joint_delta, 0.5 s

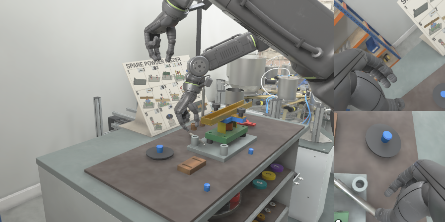R joints 105 14 -125 72 124 -51 -8, 561 -34 75, -29 -25 -93, 53 77 -37, 12, tips 13 22 104, 13 56 105, 6 37 62, -8 34 55, -18 33 50. L joints 135 39 -114 105 91 -70 64, 534 139 321, 0 0 -100, -100 0 0, 25, tips 13 -21 105, 20 -58 105, 5 -58 105, -8 -34 56, -18 -33 50. Torso joints 717. Base. Camera 29 688 397, 64 -71 -29, -75 -67 0

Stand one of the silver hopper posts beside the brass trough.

R464520500529450533518501t500500500i500500500m500500500r500500500l500500500 L500500500500500500500501t500501500i501500501m500500500r500500500l500500500
